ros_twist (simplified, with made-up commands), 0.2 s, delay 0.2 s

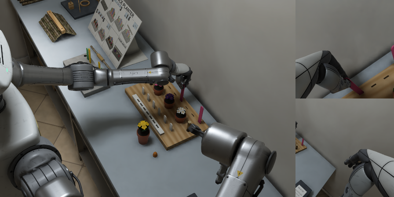R 496 -459 515, 0 0 -100, 100 0 0, 104, tips 9 -10 133, 25 112 135, 7 113 135, -11 113 131. L 868 111 131, 10 -1 -99, -98 14 -10, 0, tips 17 -43 135, 17 -61 136, 7 -47 80, -11 -44 71. Base. Camera -15 -723 1327, 43 53 -73, 79 -61 2

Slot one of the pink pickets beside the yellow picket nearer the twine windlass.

right_twist: {linear: {x: 0.000, y: 0.000, z: 0.000}, angular: {x: 0.00, y: 0.00, z: 0.00}}
right_gripper: {position: 0.104}
right_thumb: {thumb_x: 0.000, thumb_y: 0.000, thumb_z: 0.000}
right_index: {index_x: 0.000, index_y: 0.000, index_z: 0.000}
right_middle: {middle_x: 0.000, middle_y: 0.000, middle_z: 0.000}
right_ring: {ring_x: 0.000, ring_y: 0.000, ring_z: 0.000}
left_twist: {linear: {x: -0.001, y: -0.001, z: 0.088}, angular: {x: 0.00, y: 0.00, z: 0.00}}
left_gripper: {position: 0.000}
left_thumb: {thumb_x: 0.020, thumb_y: -0.158, thumb_z: -0.099}
left_index: {index_x: 0.037, index_y: 0.152, index_z: -0.098}
left_middle: {middle_x: 0.000, middle_y: -0.002, middle_z: -0.012}
left_ring: {ring_x: 0.000, ring_y: 0.001, ring_z: -0.016}
cmd_vel: {linear: {x: 0.000, y: 0.000}, angular: {z: 0.00}}
